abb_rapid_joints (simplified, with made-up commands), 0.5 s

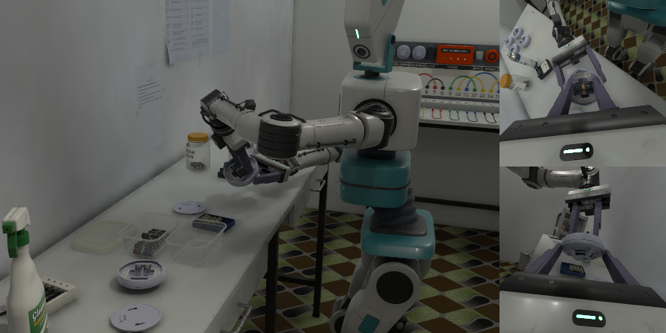R joints 27 33 -63 113 -4 6 -147, 414 107 122, 36 92 14, 91 -38 17, 102. L joints 97 57 -92 107 127 -70 89, 408 118 154, -13 -61 -78, -72 60 -35, 48. Torso joints 368. Base. Camera 0 1657 648, 23 -92 -30, -97 -25 2
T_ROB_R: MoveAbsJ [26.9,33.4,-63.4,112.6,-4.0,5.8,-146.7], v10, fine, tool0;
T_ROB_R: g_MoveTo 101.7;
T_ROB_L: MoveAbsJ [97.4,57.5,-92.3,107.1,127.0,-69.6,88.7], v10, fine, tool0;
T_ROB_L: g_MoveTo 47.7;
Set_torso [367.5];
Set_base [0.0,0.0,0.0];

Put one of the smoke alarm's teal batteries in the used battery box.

T_ROB_R: MoveAbsJ [26.8,33.2,-63.2,112.6,-4.0,5.9,-146.8], v10, fine, tool0;
T_ROB_R: g_MoveTo 91.9;
T_ROB_L: MoveAbsJ [98.0,57.9,-91.7,106.8,127.5,-70.8,88.6], v10, fine, tool0;
T_ROB_L: g_MoveTo 37.7;
Set_base [0.0,0.1,0.0];
